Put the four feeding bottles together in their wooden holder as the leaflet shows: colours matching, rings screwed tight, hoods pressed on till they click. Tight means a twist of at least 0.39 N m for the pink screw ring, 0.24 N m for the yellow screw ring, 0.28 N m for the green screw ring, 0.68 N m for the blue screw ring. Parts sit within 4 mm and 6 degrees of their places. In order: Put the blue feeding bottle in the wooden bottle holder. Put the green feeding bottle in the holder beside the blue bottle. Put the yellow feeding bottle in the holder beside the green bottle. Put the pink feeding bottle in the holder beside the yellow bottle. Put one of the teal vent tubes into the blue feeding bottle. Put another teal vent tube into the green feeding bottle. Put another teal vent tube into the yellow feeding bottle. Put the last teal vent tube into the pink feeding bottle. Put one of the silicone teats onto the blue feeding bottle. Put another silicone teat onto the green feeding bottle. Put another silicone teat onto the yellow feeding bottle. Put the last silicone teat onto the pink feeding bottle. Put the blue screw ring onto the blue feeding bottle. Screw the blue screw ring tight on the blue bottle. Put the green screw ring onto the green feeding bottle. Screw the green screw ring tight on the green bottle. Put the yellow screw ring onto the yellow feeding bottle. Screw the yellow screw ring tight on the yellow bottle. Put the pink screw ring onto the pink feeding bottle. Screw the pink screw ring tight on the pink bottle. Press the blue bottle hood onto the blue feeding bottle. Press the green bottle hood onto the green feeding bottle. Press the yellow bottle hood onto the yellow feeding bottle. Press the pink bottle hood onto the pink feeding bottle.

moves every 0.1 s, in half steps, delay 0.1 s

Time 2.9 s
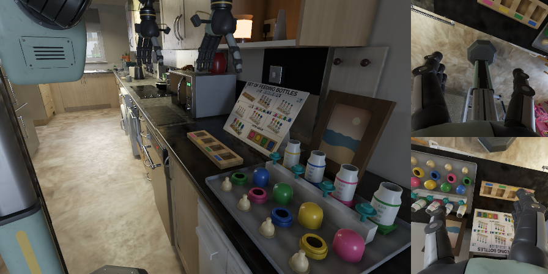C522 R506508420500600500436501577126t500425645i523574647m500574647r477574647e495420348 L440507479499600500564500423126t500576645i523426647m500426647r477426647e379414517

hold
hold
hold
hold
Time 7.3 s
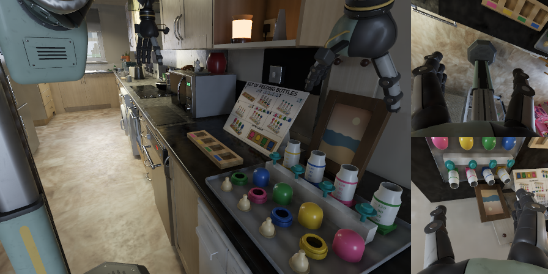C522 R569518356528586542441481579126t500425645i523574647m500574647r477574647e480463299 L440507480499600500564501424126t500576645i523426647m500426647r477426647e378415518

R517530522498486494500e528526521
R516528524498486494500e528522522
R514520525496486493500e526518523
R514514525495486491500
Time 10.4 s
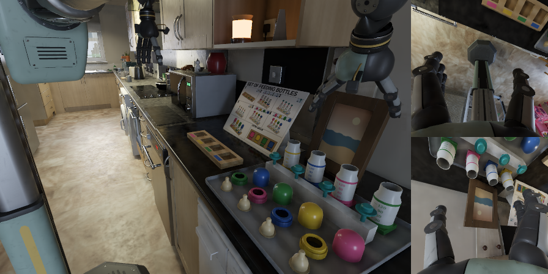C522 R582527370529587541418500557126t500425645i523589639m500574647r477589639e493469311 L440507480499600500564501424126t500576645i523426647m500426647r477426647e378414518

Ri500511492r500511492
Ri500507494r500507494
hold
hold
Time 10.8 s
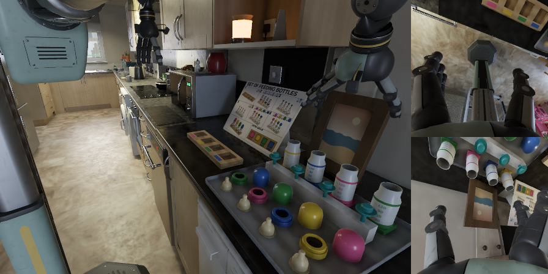C522 R582527370529587541418500557126t500424645i523601630m500574647r477601630e493469311 L440507480499600500564501424126t500576645i523426647m500426647r477426647e378414518

R496498508t500504500m500496500 L484498509
R497500518t500507500m500493500 L467498523
R499518536t500510500m500490500 L448498542
R499542557t500511500m500490500 L430500558
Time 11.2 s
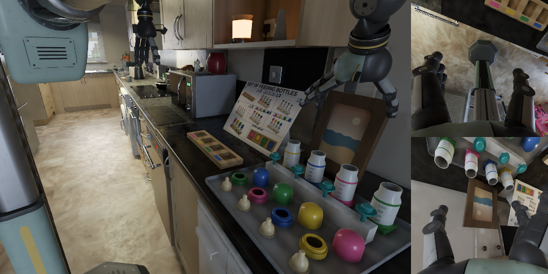C522 R583529374529587541418500557118t500431645i523602629m500566647r477602629e494469313 L434507485499600500564501423126t500576645i523426647m500426647r477426647e371415522

R499564570t500509500m500490500 L420500565
R502574573t500508500m500490500 L418498566e408512521
R505578568t500506499m500489499 L420498565e407500505
R503580562500498500500t500506499m500489499 L421498563e408508502
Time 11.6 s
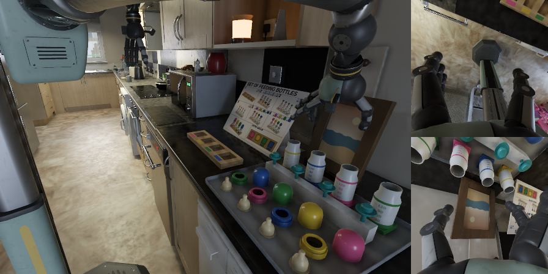C522 R584545390528587541418500557095t500441646i523602629m500554647r477602629e500473321 L418507500500600500564500424126t500576645i523426647m500426647r477426647e350418527

R503576554t500506500m500489500 L421498561e412526507
R499570544t500508500m500489500e519522540 L420498564e416536508
R498556532t500508500m500489500e512516530 L425498560503500501500
R497540518t500509500m500495500 L433500553
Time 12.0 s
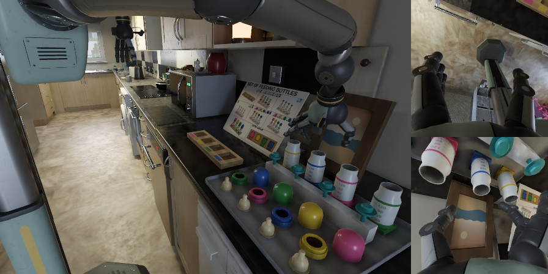C522 R585561400527587541417499556075t500448645i523602629m500541646r477602629e504478329 L402507513500600500564500423126t500576645i523426647m500426647r477426647e329426529

R497522505t500509499m500495500 L450500539
R498508501499500498500t500509499m500495500 L464498526e473506494
Rt500509500m500496500 L480498515e487492492
Rt500505500 L491498505
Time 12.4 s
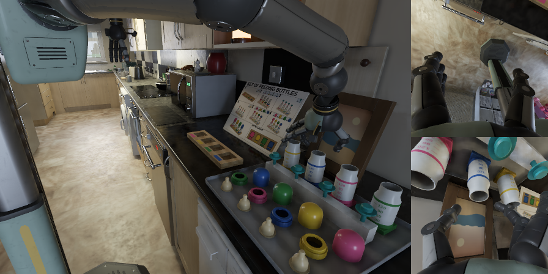C522 R585564401528587541417500556060t500458645i523602629m500535646r477602629e505479330 L394507520500600500564500423126t500576645i523426647m500426647r477426647e321429529

Rt500505500
Rt500505500
Rt500502500m500496500
Rt500506499i500498502m500488498r500498502
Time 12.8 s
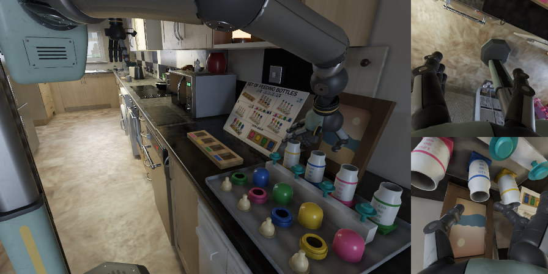C522 R585564400528587541417500556054t500462645i523602629m500534646r477602629e505479330 L394507520499600500564501423126t500576645i523426647m500426647r477426647e321429528

Rt500502500i500501500m500500501r500501500 L496498499
Rm500503500 L493498498
Rm500506501 L493498498
hold
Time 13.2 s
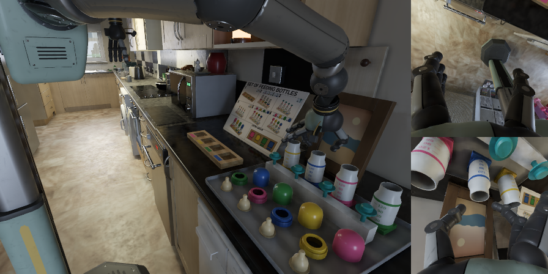C522 R585564400528587541417500556051t500464645i523603629m500533647r477603629e504479330 L393507520499600500564501423126t500576645i523426647m500426647r477426647e321430528

hold
R496506501496496501500
R497512503491490505500
R499516503488486508500
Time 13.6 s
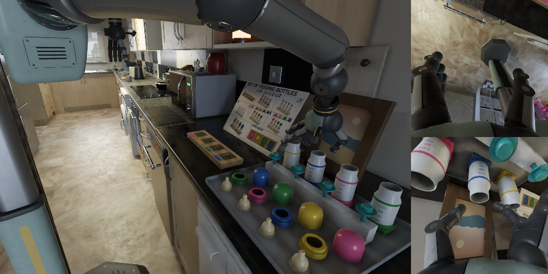C522 R585566400525589539415500553052t500464645i523603629m500534647r477603629e506480333 L393507520499600500564501423126t500576645i523426647m500426647r477426647e321430528

R499516504486484509500
R499516503485484507500
R498514501487486506500
R497518499491492505500 L496498499
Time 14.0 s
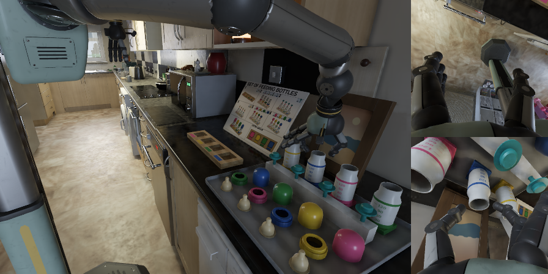C522 R585570401515593532410500543052t500464645i523603629m500534647r477603629e510480344 L393507520499600500564501423126t500576645i523426647m500426647r477426647e321430528

R496518499
R495512497
hold
R498498501
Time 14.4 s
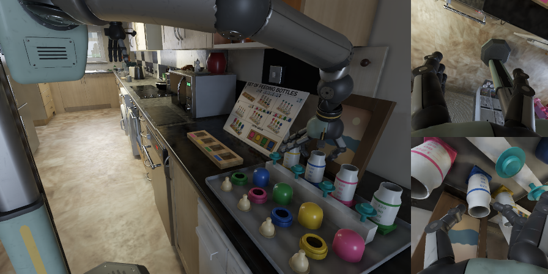C522 R585573401514594531409500542052t500464645i523603629m500534647r477603629e510481347 L393507520499600500564501423126t500576645i523426647m500426647r477426647e321430528

hold
hold
hold
hold
Rt500502500m500498500
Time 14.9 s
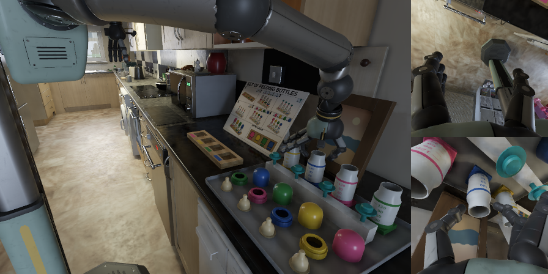C522 R585573401514594531409500542052t500464645i523603629m500534647r477603629e510481347 L393507520499600500564501423126t500576645i523426647m500426647r477426647e321430528

R497498499499498498500t500505500m500495500
Rt500508500m500491500
Rm500495500
Rm500495500
Rt500505500m500496500
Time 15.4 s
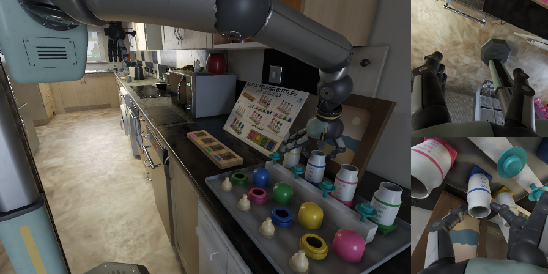C522 R585573401515594531409500541039t500471645i523603629m500527647r477603629e510481347 L393507520499600500564501423126t500576645i523426647m500426647r477426647e321430528

Rt500502500i500499501m500495499r500499501
Rt500507498i500497503m500488496r500497503
Rt500512496i500494505m500481493r500494505
Rt500513496i500493506m500480493r500493506
R497492499t500513496i500493505r500493505
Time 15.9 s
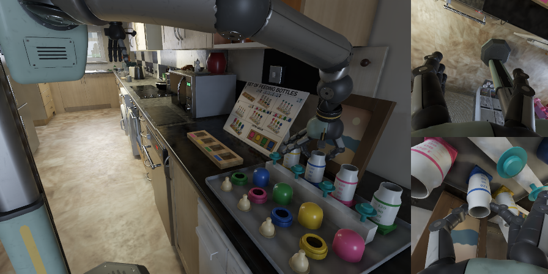C522 R585573401515594531409500541035t500473645i523598633m500525646r477598633e510481347 L393507520499600500564501423126t500576645i523426647m500426647r477426647e321430528

R496470499i500494505r500494505
R494444500i500493505r500493505
R484418501i500493504r500493504
R470404503501500502500
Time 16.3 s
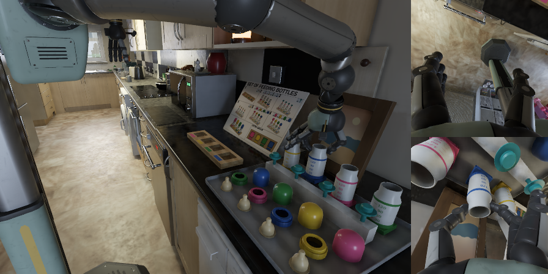C522 R584563401515594531409501541035t500473645i523590639m500525646r477590639e510477342 L393507520499600500564501423126t500576645i523426647m500426647r477426647e321430528

R449408510i500495503r500495503
R428422519i500493504r500493504
R414444527
R405464537
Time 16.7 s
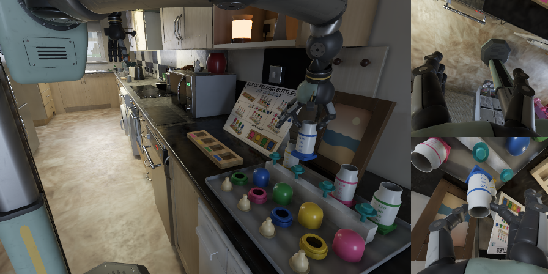C522 R570546405515594531409501541035t500473645i523582643m500525646r477582643e506471331 L393507520499600500564501423126t500576645i523426647m500426647r477426647e321430528

R401482544501500502500
R403492550
R404502554e503498501
R407508557e506498513
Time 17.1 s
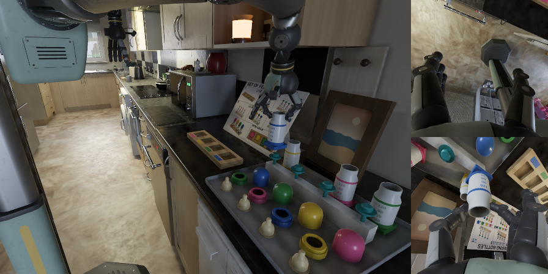C522 R549544415515594531409501542035t500473645i523581644m500525646r477581644e504471328 L393507520499600500564501423126t500576645i523426647m500426647r477426647e321430528

R411514562e513502527
R411520564
R416524565
R421530563
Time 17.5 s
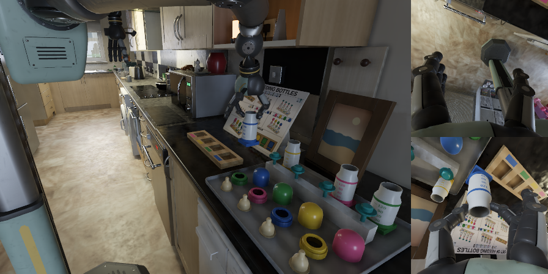C522 R530549429515594531409500542035t500473644i523581644m500525646r477581644e507473335 L393507520499600500564501423126t500576645i523426647m500426647r477426647e321430528

R431534560
R444536549
R462534533
R480526517
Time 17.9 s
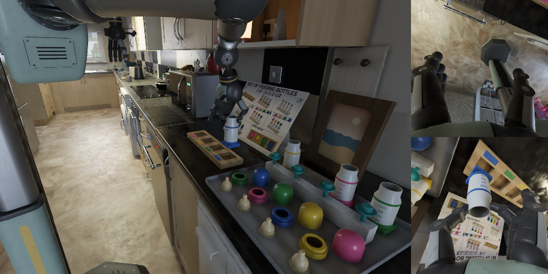C522 R519557440514594531409500542035t500473644i523581644m500525646r477581644e510477345 L393507520499600500564501423126t500576645i523426647m500426647r477426647e321430528

R491514505
hold
hold
hold
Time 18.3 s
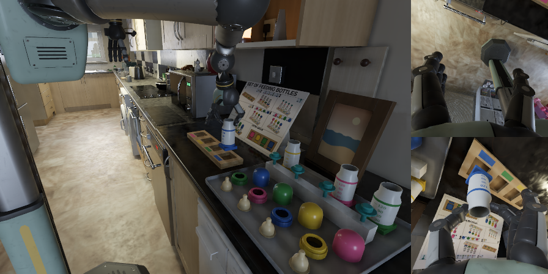C522 R518559441514594531409500541035t500473644i523581644m500525646r477581644e510478346 L393507520499600500564501423126t500576645i523426647m500426647r477426647e321430528

hold
hold
hold
R501500496
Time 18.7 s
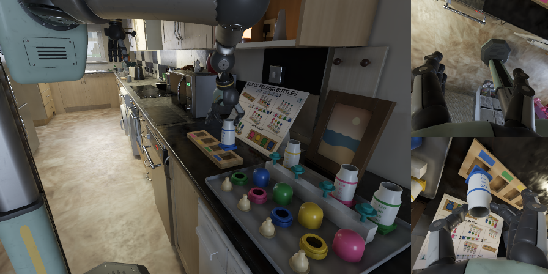C522 R518559441514594531409500541035t500473644i523581644m500525646r477581644e510478346 L393507520499600500564501423126t500576645i523426647m500426647r477426647e321430528

hold
R499498496
hold
hold
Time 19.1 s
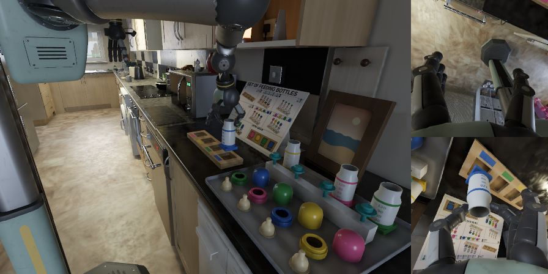C522 R518559441514594531409500541035t500473644i523581644m500525646r477581644e510478346 L393507520499600500564501423126t500576645i523426647m500426647r477426647e321430528

R495516497499500498500
R493532498
R493534498
R497528497
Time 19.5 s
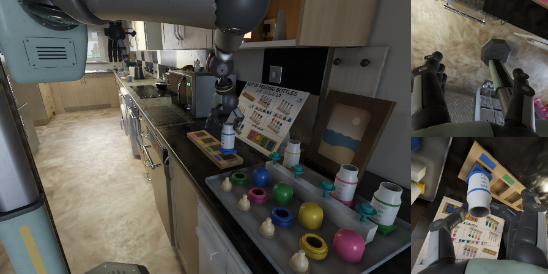C522 R517564441515594531409501541035t500473644i523581644m500525646r477581644e510480346 L393507520499600500564501423126t500576645i523426647m500426647r477426647e321430528

R497516497
R497502499501500497500
hold
hold
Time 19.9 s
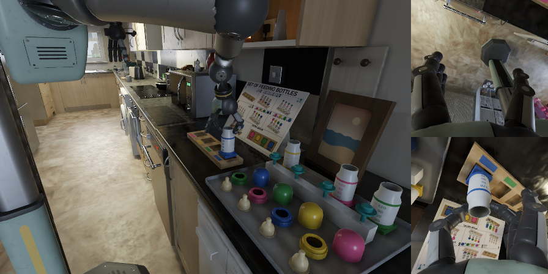C522 R517567441516594531409501541035t500473644i523581644m500525646r477581644e510481346 L393507520499600500564501423126t500576645i523426647m500426647r477426647e321430528

hold
hold
hold
R499500498
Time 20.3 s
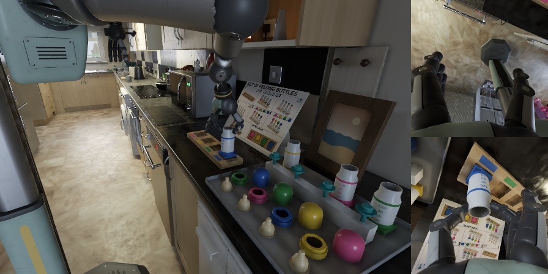C522 R517567441516594531409501541035t500473644i523581644m500525646r477581644e510481346 L393507520499600500564501423126t500576645i523426647m500426647r477426647e321430528

R499502498499500503500
R498504501
R498506501e502498508
R499510498e501500504
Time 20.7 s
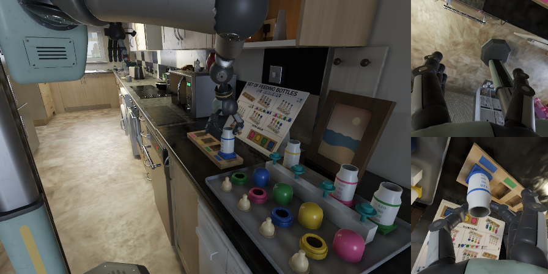C522 R517568441514594531409500541035t500473644i523581644m500525646r477581644e510481347 L393507520499600500564501423126t500576645i523426647m500426647r477426647e321430528

R499508498e501502502
R497508499
R497510499
R497510499
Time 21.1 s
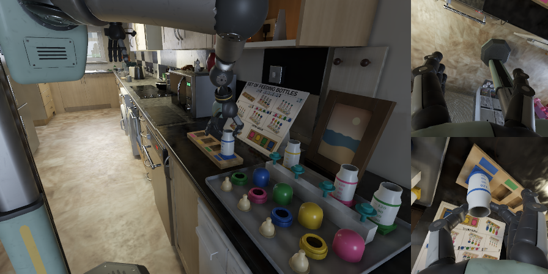C522 R517570441515594531409501542035t500473644i523581644m500525646r477581644e510482347 L393507520499600500564501423126t500576645i523426647m500426647r477426647e321430528

R497510497
R499508496
R497498499
hold
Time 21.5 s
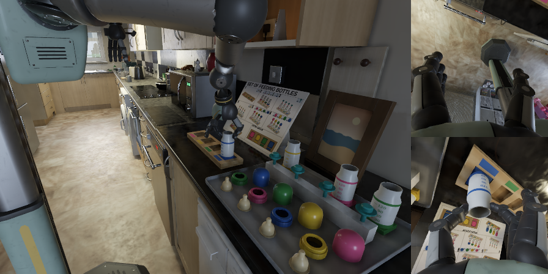C522 R517571441515594531409501542035t500473644i523581644m500525646r477581644e510483347 L393507520499600500564501423126t500576645i523426647m500426647r477426647e321430528

hold
hold
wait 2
R499498498t500512497i500499500m500482495r500499500
Rt500505499m500492498
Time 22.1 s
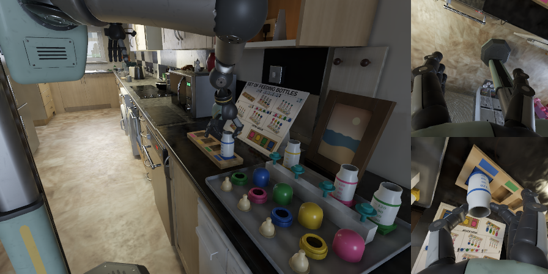C522 R517571441514594531409500541035t500473644i523580644m500525646r477580644e510483347 L393507520499600500564501423126t500576645i523426647m500426647r477426647e321430528

R499496498t500499500i500501500m500499500r500501500
Ri500501500m500501500r500501500
Rt500499500
R498496501m500501500
Rt500498500m500501500
Rt500494500i500504498m500506500r500504498
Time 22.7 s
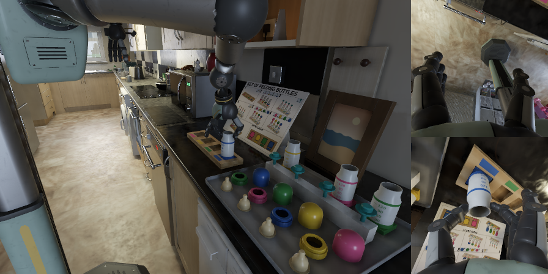C522 R517571441515594531409500541039t500471645i523581644m500527647r477581644e510483347 L393507520499600500564501423126t500576645i523426647m500426647r477426647e321430528

Rt500493500i500512493m500507500r500511493
Ri500512492m500505500r500512492
Rt500497500i500511493r500512492
R499492496i500509493m500501500r500512491
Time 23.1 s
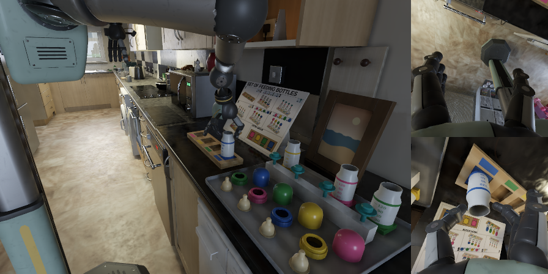C522 R517571441515594531409501541051t500465645i523591638m500533647r477591638e510483347 L393507520499600500564501423126t500576645i523426647m500426647r477426647e321430528

R497472499i500509492r500509493
R501456496i500507494r500506495
R510460486
R525472473r500502498
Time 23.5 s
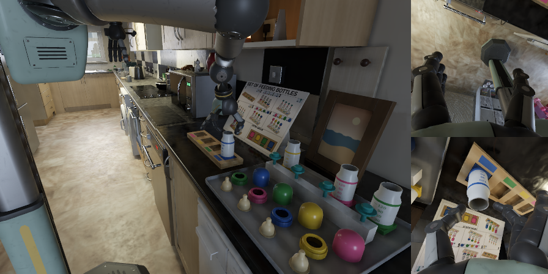C522 R518565441515594531409501541052t500465645i523601630m500534647r477601630e510480345 L393507520499600500564501423126t500576645i523426647m500426647r477426647e321430528

R549480451500502500500
R569486434501508502500
R577488425499520503500
R578490422495530504500
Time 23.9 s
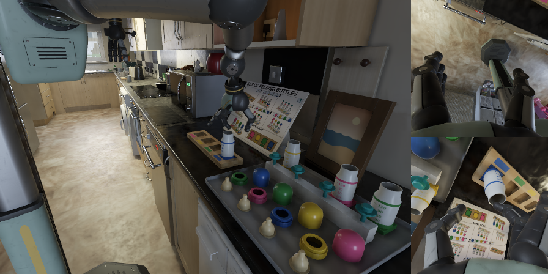C522 R529561430515594530411500546052t500465645i523602629m500534647r477602629e507477335 L393507520499600500564501423126t500576645i523426647m500426647r477426647e321430528

R579490424496538506500
R575492428495542504500e495486485
R575494426495546504500
R578492422494552502500
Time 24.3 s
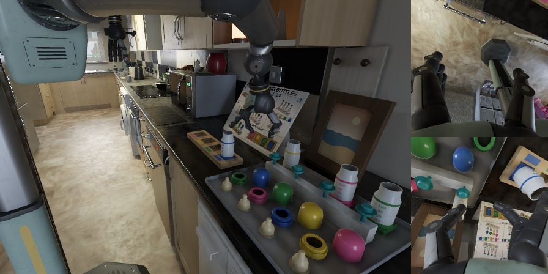C522 R547560413519596522428499569052t500465645i523602629m500534647r477602629e505475330 L393507520499600500564501423126t500576645i523426647m500426647r477426647e321430528

R574494424496554501500
R575496426496554499500
R577496425497556497500
R575496428498554494500
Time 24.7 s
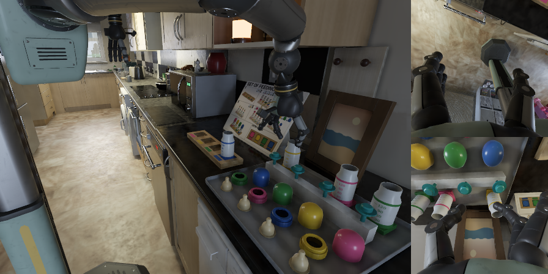C522 R565559396524596510462500593052t500465645i523602629m500534647r477602629e505475330 L393507520499600500564501423126t500576645i523426647m500426647r477426647e321430528

R575498426498552494500
R575498426498548494500
R575500426499544492500e509498522
R577500425499542492500e512498532
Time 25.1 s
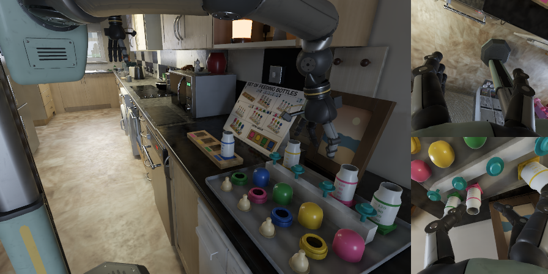C522 R582559380529596499500501600052t500465645i523602629m500534647r477602629e506475333 L393507520499600500564501423126t500576645i523426647m500426647r477426647e321430528

R577502425499536492500
R573506426499528492500
R567510432500516494500
R554512445
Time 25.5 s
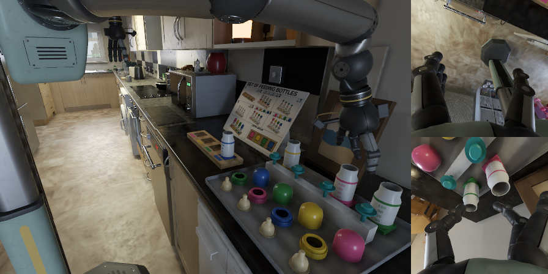C522 R599560363532594492525500597052t500465645i523602629m500534647r477602629e509477342 L393507520499600500564501423126t500576645i523426647m500426647r477426647e321430528

R535514464
R520512479
hold
R497500499
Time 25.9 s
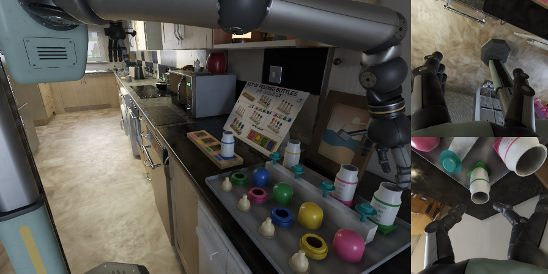C522 R607564356533594492525499597052t500465645i523602629m500534647r477602629e511479350 L393507520499600500564501423126t500576645i523426647m500426647r477426647e321430528

R496498499
hold
hold
hold
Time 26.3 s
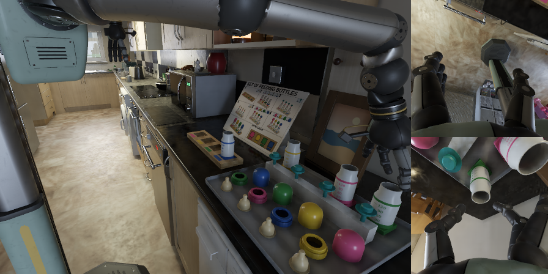C522 R607564356533594492525500597052t500465645i523602629m500534647r477602629e511480350 L393507520499600500564501423126t500576645i523426647m500426647r477426647e321430528

hold
hold
R494496500
R492496501
hold
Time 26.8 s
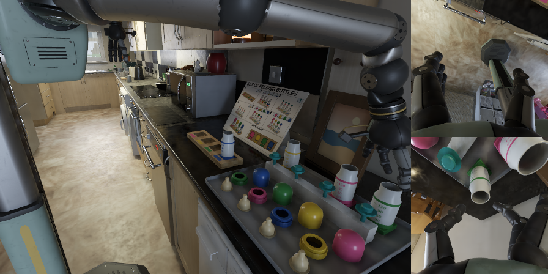C522 R607564356533594492525500597052t500465645i523602629m500534647r477602629e511479349 L393507520499600500564501423126t500576645i523426647m500426647r477426647e321430528

hold
hold
R497520503
R497538505
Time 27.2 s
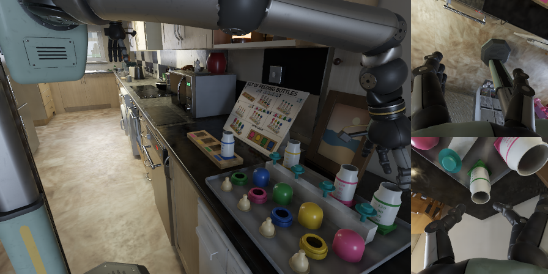C522 R606564356533594492525500597052t500465645i523602629m500534647r477602629e511480351 L393507520499600500564501423126t500576645i523426647m500426647r477426647e321430528

R497540505498500501500
R496530501
R496516499
hold
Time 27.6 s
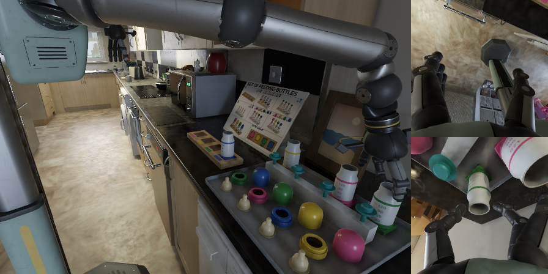C522 R607573357532594491525501597052t500465645i523602629m500534647r477602629e511485358 L393507520499600500564501423126t500576645i523426647m500426647r477426647e321430528

R494496500499500498500
hold
hold
hold
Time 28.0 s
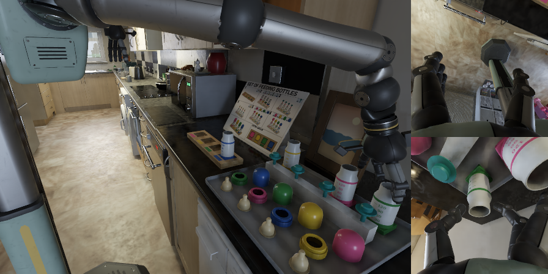C522 R607573357533594491525500597052t500465645i523602629m500534647r477602629e511485356 L393507520499600500564501423126t500576645i523426647m500426647r477426647e321430528

hold
hold
hold
hold
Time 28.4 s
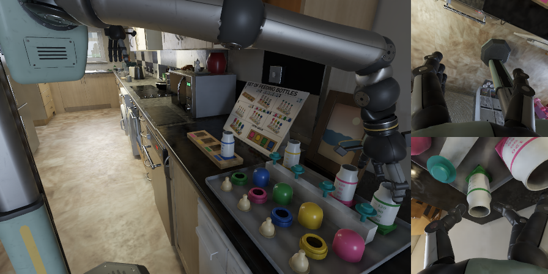C522 R607573357533594491525501597052t500465645i523602629m500534647r477602629e511485356 L393507520499600500564501423126t500576645i523426647m500426647r477426647e321430528

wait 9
Rt500503500m500497500
R496496499502500499500t500507500m500493500
Rt500510500m500490500
Rt500502500m500496500
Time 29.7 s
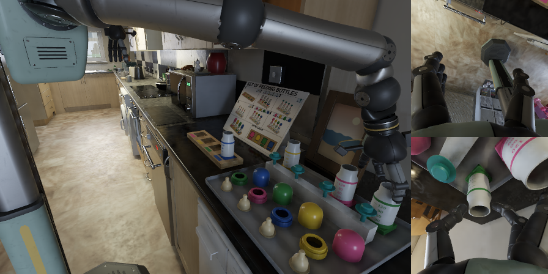C522 R607573357533594492525500597041t500469645i523602629m500528647r477602629e511485356 L393507520499600500564501423126t500576645i523426647m500426647r477426647e321430528

Rt500507499i500497503m500490498r500497503
Rt500510497i500494505m500484495r500495504
Rt500513497i500494505m500481494r500494505
Ri500494505r500494505
